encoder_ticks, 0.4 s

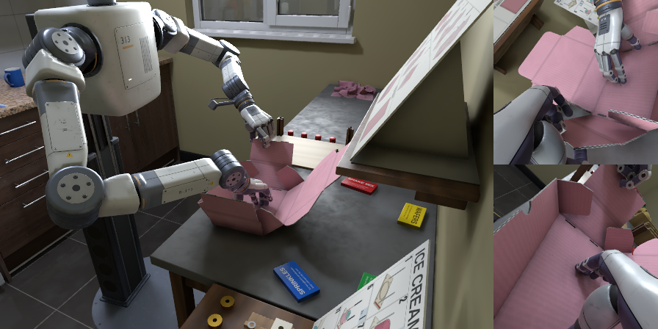R joints 37 41 -64 101 69 -50 -36, 465 -81 15, 9 1 -100, 17 98 3, 96, tips 16 -13 122, 21 102 125, 4 102 125, -12 103 122, -28 101 104. L joints 40 62 -72 130 20 -42 37, 442 135 112, 27 -7 -96, -68 69 -25, 28, tips 16 -17 106, 16 -76 107, 6 -44 74, -10 -40 66, -22 -40 59. Torso joints 754. Base. Camera 713 -860 602, -27 84 -47, 95 30 -2
2474,2510,1319,3192,2828,1484,1635,96,16,-13,122,21,102,125,4,102,125,-12,103,122,-28,101,104,2498,2748,1229,3525,2271,1572,2473,28,16,-17,106,16,-76,107,6,-44,74,-10,-40,66,-22,-40,59,754,0,0,2048

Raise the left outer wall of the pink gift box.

2469,2501,1308,3167,2834,1481,1619,88,17,-4,124,22,103,125,6,97,127,-12,103,122,-27,101,104,2645,2584,1146,3483,2465,1511,2323,28,16,-18,106,16,-77,108,6,-44,75,-10,-40,66,-21,-40,59,752,0,0,2048
